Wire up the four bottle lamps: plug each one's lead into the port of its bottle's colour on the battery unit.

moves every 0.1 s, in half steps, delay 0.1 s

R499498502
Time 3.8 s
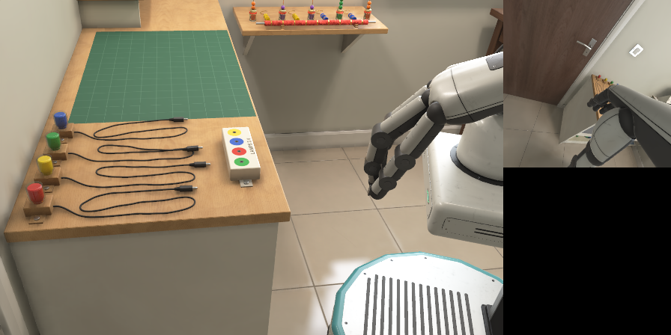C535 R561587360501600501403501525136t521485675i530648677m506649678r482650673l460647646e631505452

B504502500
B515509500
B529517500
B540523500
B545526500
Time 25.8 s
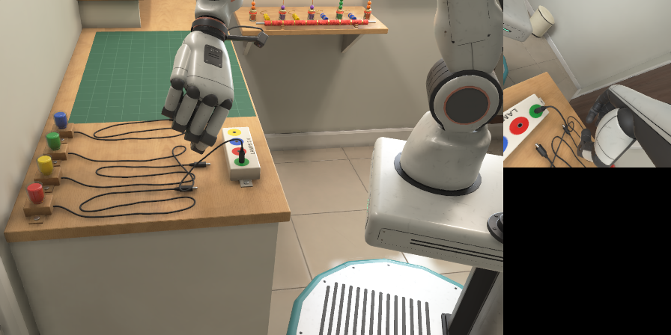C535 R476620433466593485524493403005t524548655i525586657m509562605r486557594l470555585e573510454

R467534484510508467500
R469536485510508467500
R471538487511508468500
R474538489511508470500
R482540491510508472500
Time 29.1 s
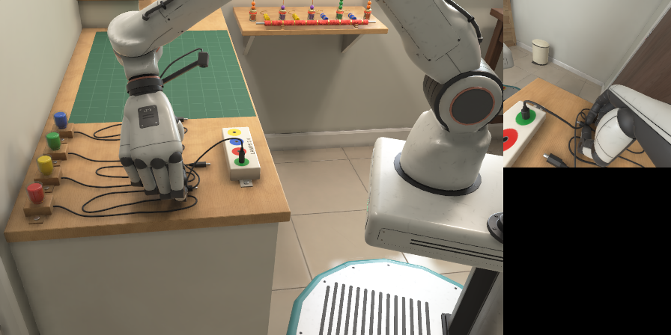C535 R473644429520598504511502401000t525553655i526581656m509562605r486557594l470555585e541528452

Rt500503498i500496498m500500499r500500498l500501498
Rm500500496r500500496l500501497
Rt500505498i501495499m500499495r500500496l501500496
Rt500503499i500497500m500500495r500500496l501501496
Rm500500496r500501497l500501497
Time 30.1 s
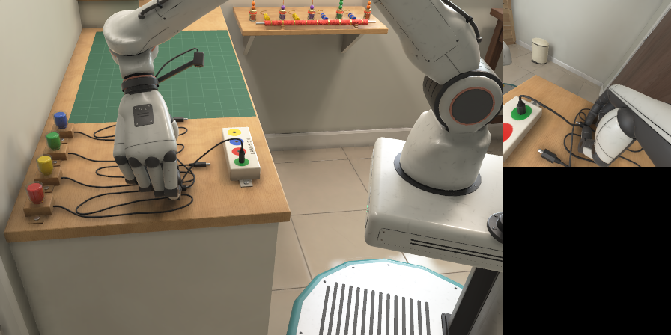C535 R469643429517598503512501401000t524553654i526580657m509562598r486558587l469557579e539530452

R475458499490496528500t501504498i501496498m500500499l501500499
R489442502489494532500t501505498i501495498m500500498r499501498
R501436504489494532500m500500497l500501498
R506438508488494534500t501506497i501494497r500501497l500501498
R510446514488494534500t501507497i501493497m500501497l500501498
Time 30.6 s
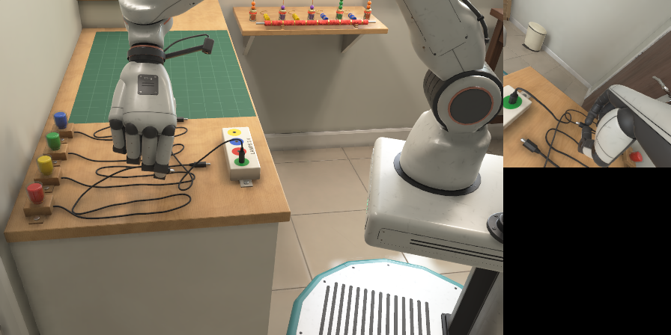C535 R463630429490599494517495402000t524553654i526579657m509562595r486559585l469558577e549522453

R510454519488494534500t501508497i501493496r500501497l501500498
R512458521489492532500m500501497l501500498
R517464525489492532500t501509496i502492496r499501497l500501498
R522470529489494532500m500500497r500502498l500501498
R530478534489494532500
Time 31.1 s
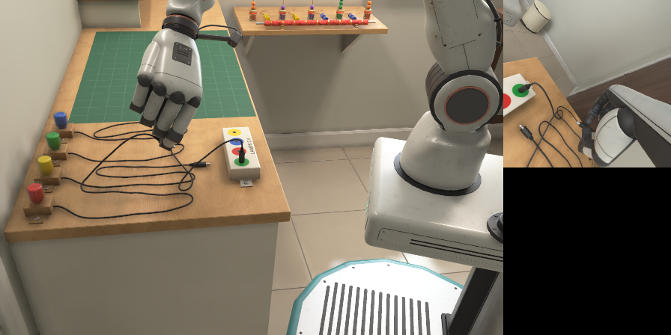C535 R464618434459590482525492404000t525554655i526579657m509563592r486560581l469559574e565513455

R541486540489492532500
R548494545488492534500i501491495m500501499r499501499l500500499
R552500544489492532500
R555502543489492532500
R555502541489492532500
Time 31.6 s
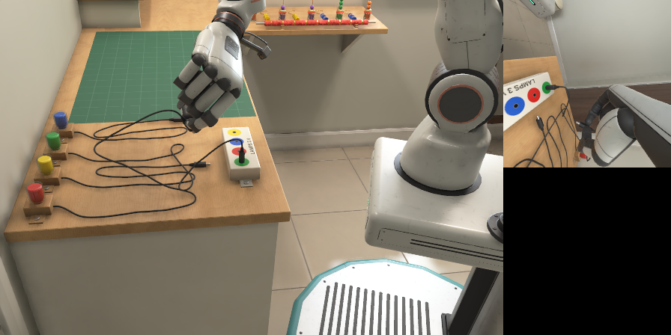C535 R474614444435569469534491406000t525554655i526579657m509564589r485561580l468559573e577509458

R562506535489492532500
R566508528489492532500
R569510520489492532500
R568514518489492530500
R555518513490492528500
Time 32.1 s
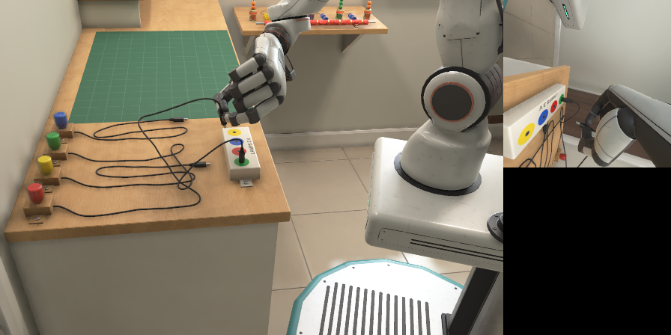C535 R491614452419541458543493410000t525554655i526579657m509564589r485561580l468559572e581509463

R539520510490494528500
R522518504493494521500
R511512500495496513500
R504506499
hold
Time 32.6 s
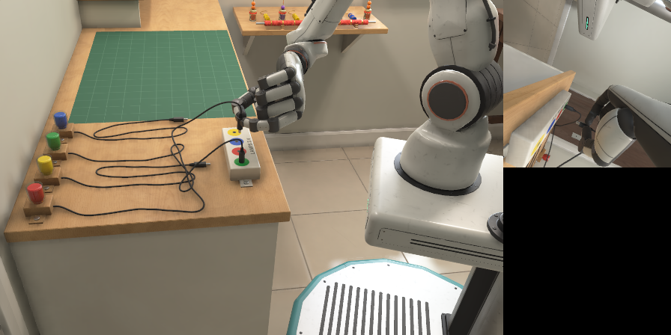C535 R498617454414520453547496412000t525554655i526579657m509564589r485561580l468559572e576512473

hold
hold
hold
hold
hold
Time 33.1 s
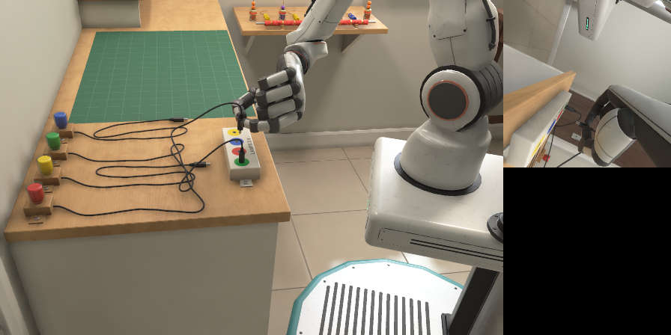C535 R498617454414521453547496412000t525554655i526579657m509564589r485561580l468559572e575513473

R501500498
hold
R500500500
hold
hold
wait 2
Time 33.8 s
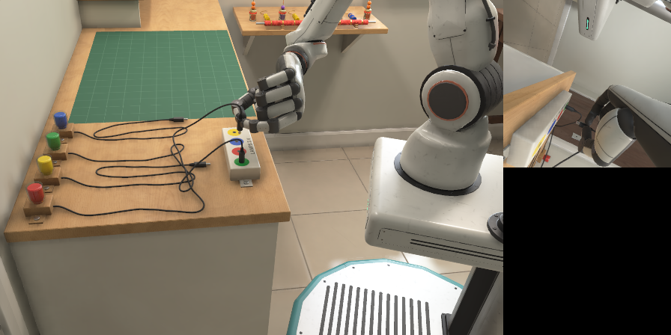C535 R498617453414521453547496412000t525554655i526579657m509564589r485561580l468559572e575513473

hold
hold
hold
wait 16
R502520501502498501500
R502542501503498499500
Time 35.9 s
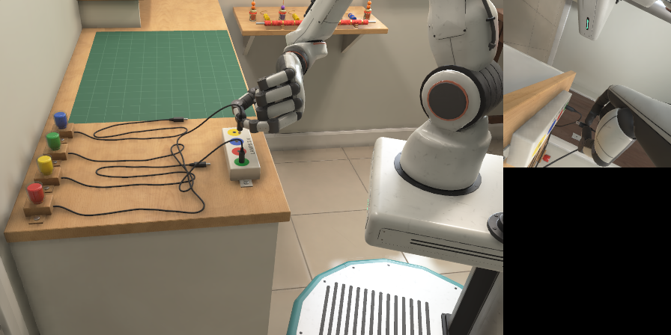C535 R498617453414521453547496412000t525554655i526579657m509564589r485561580l468559572e575513473

R500544500503500499500
R500534500
R502526501
R502518501
R500508500
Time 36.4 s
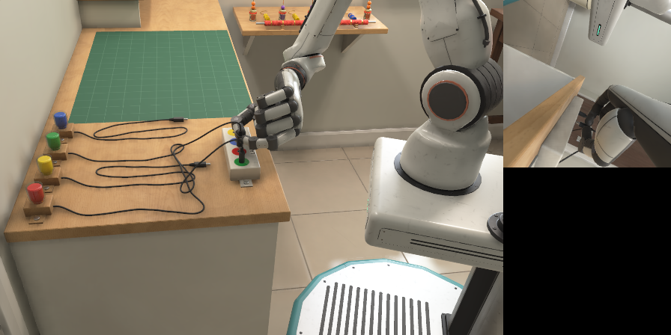C535 R498627454415521452548497412000t525554655i526579657m509564589r485561580l468559572e569517479

hold
hold
hold
hold
Rt502516492i503484491m500499502r500499501l501500501
R501504498t504526485i506476484
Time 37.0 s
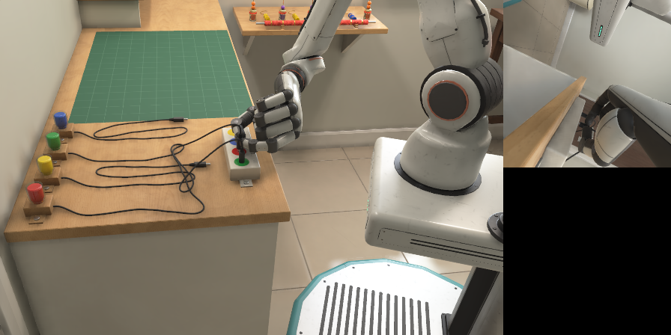C535 R498629454415522453548497412000t524554655i526579657m509564589r485561580l468559572e568517480

R501506498t504530481i506472480m500500501
R502506501t505530481m500500499r500500499l501500500
R500508500
R501510498i506471480m500500499r500501498l500500499
R501512498t506529482
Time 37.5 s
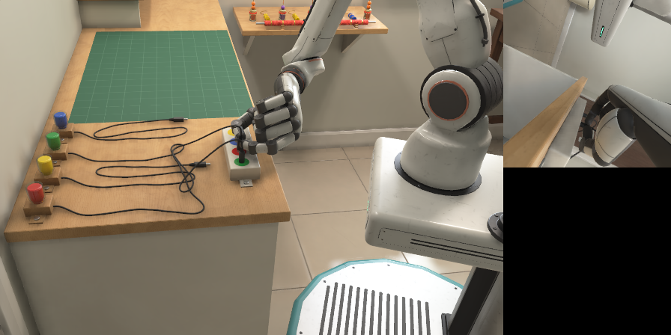C535 R498630454415522453548498412000t523555654i526580657m510563590r486561580l469559573e568518480

R501514498
R500514500
hold
hold
hold
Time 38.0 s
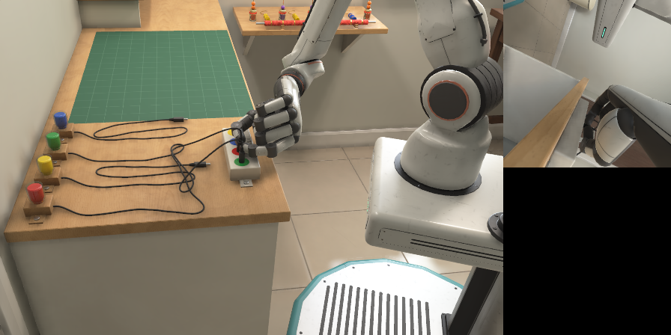C535 R498631454415522453548497412000t521556654i526580657m510564590r486561579l468559572e567519481

Rt504515492i503484491
R501504498t500500499i500499500
R501502498t500499500i500501500
Rt500498500i500502500
R500498500t501498500i500503500
R502496501t501497500i500503500
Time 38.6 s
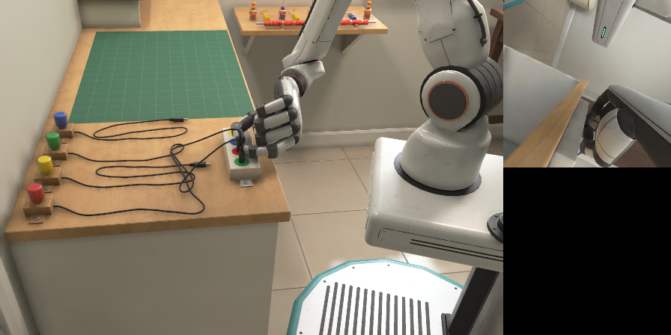C535 R498632453415522453548497412000t521554654i526581657m510564590r486561579l468559572e567519481

R506492502t501493500i499507499m500499506r500497504l501498504
R509490505t502494500i499505499m500498510r500496505
R514482507501500496500t502495500m499498511r500497510l501498508
R516472508504502489500t502498500m499500508l501499507
R513462505507504479500m500500503r500499505l501500505
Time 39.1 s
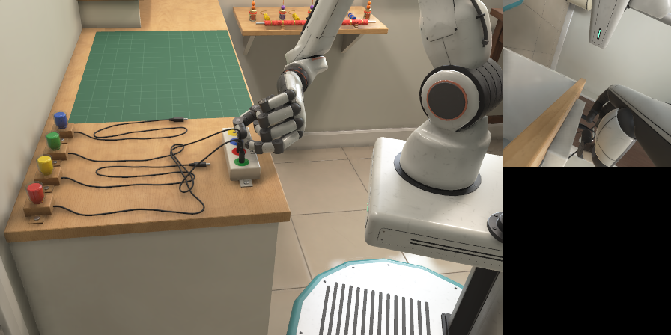C535 R501628455415525453548497412007t523546654i525588657m509561600r486557587l469556579e569517480

R506458502509506474500m500500503r500500503
R497458503511506470500m500500503r500500503l501500502
R488462509511506468500r500500503
R471470522512506466500m500501502
R454482533512508466500l500499501
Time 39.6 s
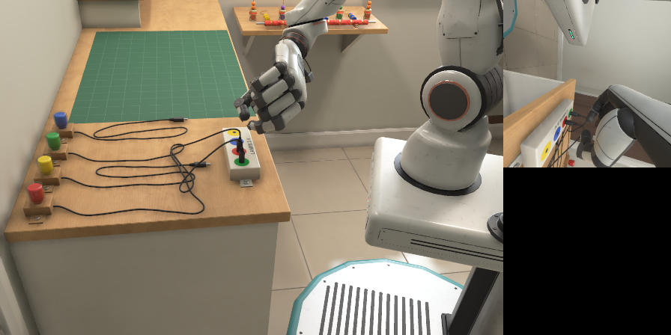C535 R500619457423552462541493409008t524546654i525588657m509561604r486557593l470556583e583508464

R443490541510508467500r500500501
R437492546510508467500
R435494547511508468500
R436494547513508469500
R436494547513508469500
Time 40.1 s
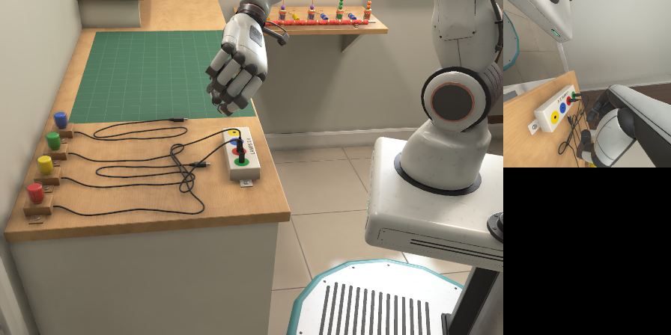C535 R485619470443577473533491406008t524546654i525588657m509562605r486557594l469555584e577510466

R436496547512508466500
R437502546512508466500
R442508543513508469500
R453518536513508469500
R461526533513508469500
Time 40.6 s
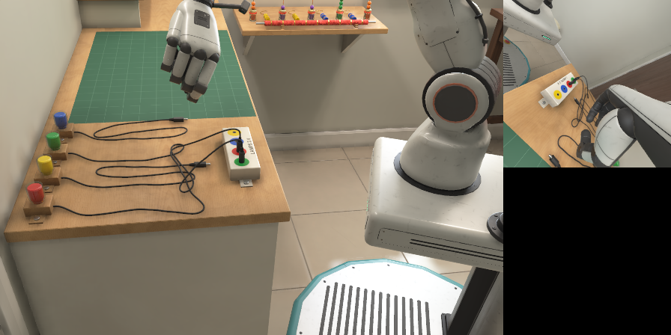C535 R469621483470594485524493403008t524546654i525588657m509562605r486557594l469555584e559520473

R461532531513508469500
R464534530513508469500
R467538528512508466500
R470540525511508468500
R479542518512506472500
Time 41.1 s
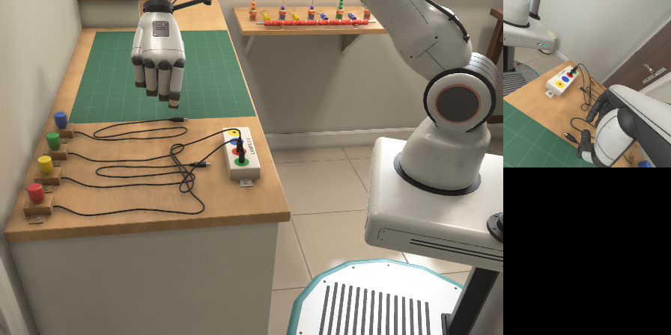C535 R461630492502600497515497401008t524546654i525588657m509562605r486557594l469555584e540537479

R488542511511506474500
R496534505509504482500
R499522502506502489500
R502508501
hold
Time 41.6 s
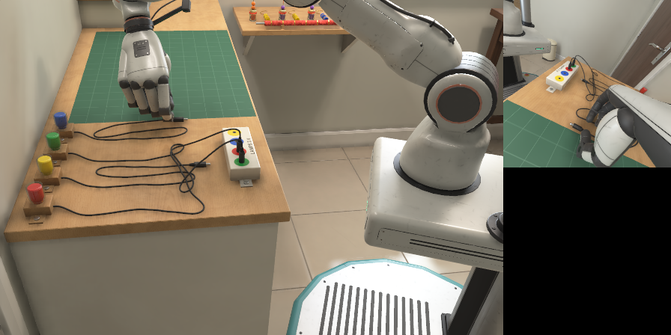C535 R459639495521598504512502401008t524546654i525588657m509562605r486557594l469555584e529554481

R502498501500500500500
hold
hold
R510510501499502502500
R516522502
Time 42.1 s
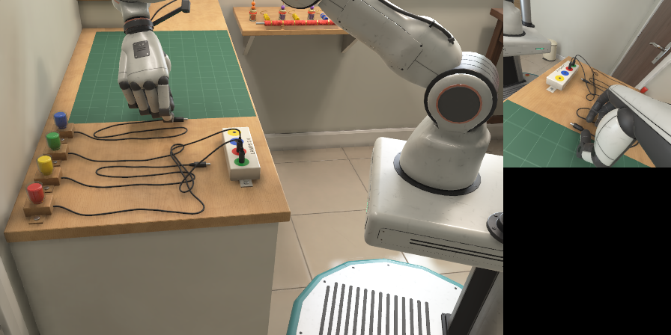C535 R459640495521598504511502401008t524546654i525588657m509562605r486557594l469555584e528555481

R515522501
R508518501
hold
R503502499
hold
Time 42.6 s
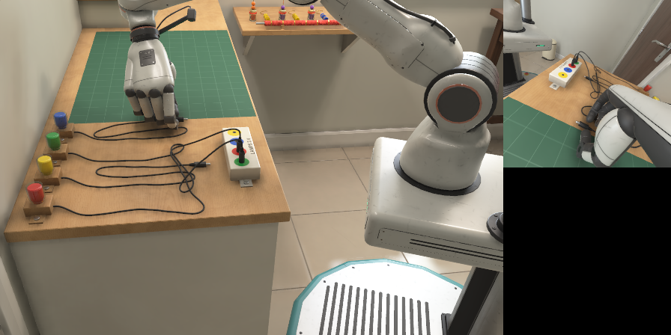C535 R461644495520598504511502401008t524546654i525588656m509562605r486557594l469555584e529553482

R502500501
R502500501
Ri500499501
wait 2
R502502501t500505500i500495500
hold
Ri500495500
Rt500503500i500495500
R502500501
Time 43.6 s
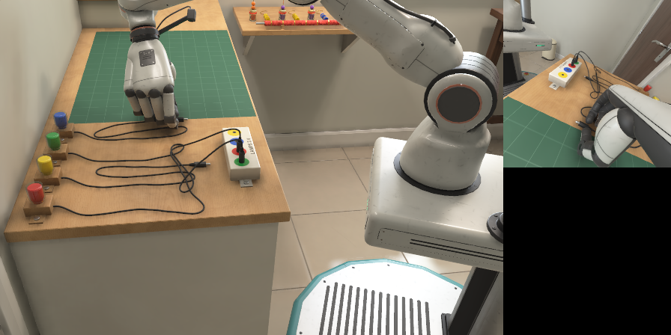C535 R461644495520598504511501401001t524550654i525584656m509562605r486557594l469555584e529553482

R502498501t500503500i500495500
Rt500499500i500500501
Rt501502499i501497499m500500499r500500499
Rt501506497i501493496m500500496r500500496l501501497
Rt502509496i502490495m500499495l501501496
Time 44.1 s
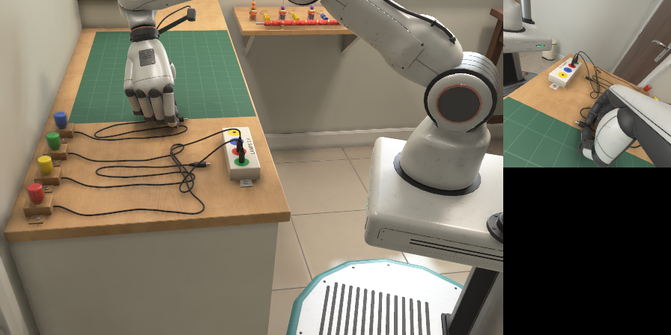C535 R461644495520598504511502401000t524551655i526581657m509562605r486557594l469555584e529553482

Rm500500495r500500496
R503494499499500504500t501508497m500500495r500500496l501501496
R502486501497500508500m500500496r500500496
R502472501495498515500m500500496r500501496l501501497
R501460498492496523500i501493497m500500496r500501496l500501497
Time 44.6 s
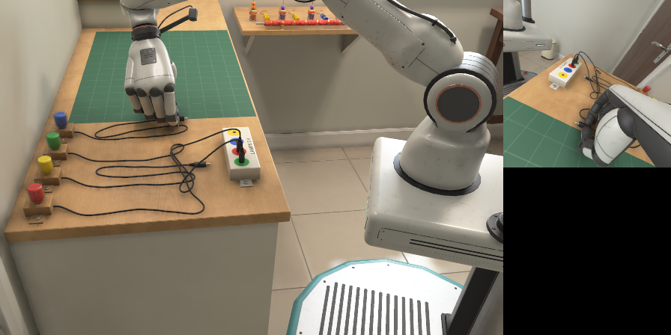C535 R461643495518598503511501401000t524553654i527578656m509562597r486557587l470557578e530551482

R504450499489494530500t501505498i500496498m500500496r500501496l500501497
R506444500488492534500t501503499i500497499m500501498r499502498
R509446493488492534500m500501501r499502500l500500501
R514452486488494534500
R517456476488494534500t500505498i501495497
